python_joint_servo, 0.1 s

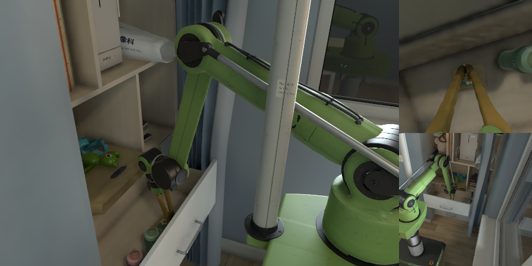R joints -71 72 163 -5 105 -14, 267 601 61, -2 -28 -96, -100 9 -1, 0. Torso joints 332. Camera -593 135 950, 82 33 -47, 38 -92 1
arm.servo_j([-1.243, 1.256, 2.844, -0.091, 1.841, -0.250])
arm.gripper.move(0.000)
torso.move(0.332)

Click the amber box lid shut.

arm.servo_j([-1.243, 1.265, 2.846, -0.090, 1.840, -0.250])
